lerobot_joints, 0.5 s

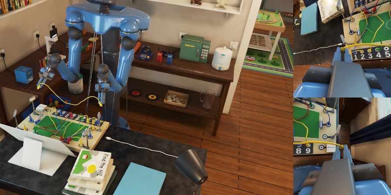R joints 3 7 142 -19 -111 -33, 477 -301 226, 55 -32 -77, 15 -87 47, 12. L joints -15 10 138 -22 -111 -25, 506 182 228, 61 20 -77, -27 -86 -44, 12. Torso joints 597. Base. Camera 1938 822 1306, -81 -19 -55, -28 96 8
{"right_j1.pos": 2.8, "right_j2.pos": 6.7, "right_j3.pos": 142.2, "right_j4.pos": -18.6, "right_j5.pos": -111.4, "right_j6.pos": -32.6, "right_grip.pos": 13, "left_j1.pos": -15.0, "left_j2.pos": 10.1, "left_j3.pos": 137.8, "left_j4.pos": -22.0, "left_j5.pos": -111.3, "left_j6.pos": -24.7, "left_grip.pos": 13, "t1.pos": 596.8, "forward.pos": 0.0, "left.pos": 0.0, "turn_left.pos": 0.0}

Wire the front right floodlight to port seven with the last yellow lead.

{"right_j1.pos": 1.8, "right_j2.pos": 14.2, "right_j3.pos": 133.1, "right_j4.pos": -15.9, "right_j5.pos": -111.2, "right_j6.pos": -12.6, "right_grip.pos": 0, "left_j1.pos": -10.6, "left_j2.pos": 22.9, "left_j3.pos": 120.4, "left_j4.pos": -11.5, "left_j5.pos": -111.0, "left_j6.pos": -7.4, "left_grip.pos": 0, "t1.pos": 596.8, "forward.pos": 0.0, "left.pos": 0.2, "turn_left.pos": 0.0}
